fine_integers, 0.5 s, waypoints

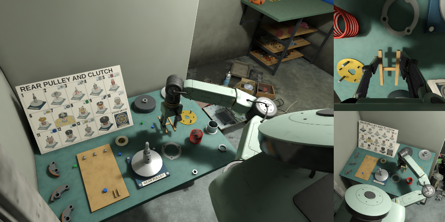R 664 -8 902, 0 0 -100, 10 100 0, 51. Base. Camera 81 376 1699, 60 -37 -71, -46 -88 7
66404,-814,90174,1532,31370,0,5091,0,0,0

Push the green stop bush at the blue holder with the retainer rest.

59495,12328,102073,9259,30322,47,4131,-11,11,2
